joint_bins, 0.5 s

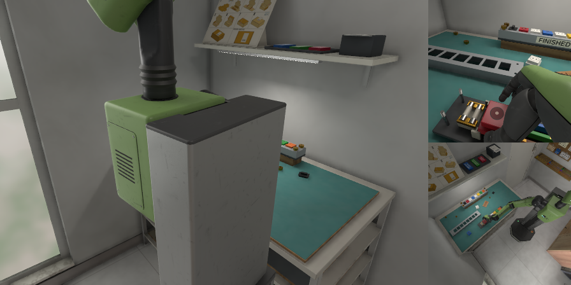R joints 12 41 84 -75 106, 525 -554 887, 48 -7 -88, -13 -99 1, 37, tips 15 11 124, 15 82 126, 6 44 74, -10 40 66. Torso joints 736. Base. Camera -362 313 1483, 60 -69 -40, -75 -66 1

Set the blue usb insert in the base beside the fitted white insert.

131 133 142 111 127 101 128 128 128 128 128 128 128 128 128 128 128 128 128 128 128 128
